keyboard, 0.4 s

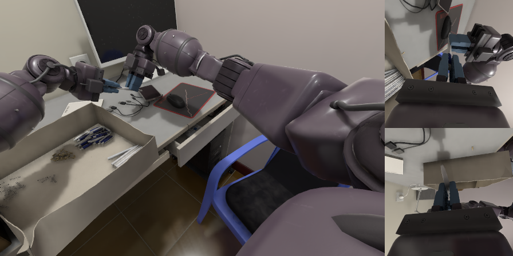R -215 299 559, -39 77 -51, 84 6 -55, 8. L -254 266 497, 55 53 65, 32 -85 42, 8. Camera 444, 0 67 75, 100 0 0

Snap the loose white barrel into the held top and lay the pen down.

R> r1 s4 k2 e5 l2 x8 L> x8
